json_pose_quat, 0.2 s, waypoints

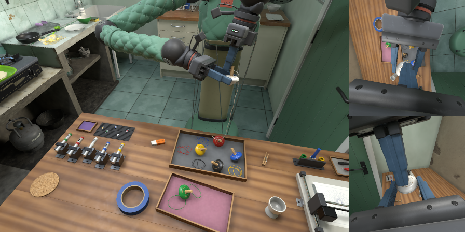R 824 -50 365, 38 91 -19, 91 -32 27, 48. L 808 -62 398, 19 -19 -96, -88 40 -25, 0. Camera 1385 -135 692, -74 -12 -67, -16 99 -1
{"right": {"position": [0.824, -0.050, 0.365], "rotation": [0.277, -0.577, -0.512, -0.572], "gripper": 0.048}, "left": {"position": [0.808, -0.062, 0.398], "rotation": [0.026, -0.533, 0.835, -0.133], "gripper": 0.000}}

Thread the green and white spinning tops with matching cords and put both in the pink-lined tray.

{"right": {"position": [0.823, -0.050, 0.365], "rotation": [0.280, -0.576, -0.513, -0.572], "gripper": 0.039}, "left": {"position": [0.806, -0.062, 0.398], "rotation": [0.026, -0.533, 0.835, -0.134]}}
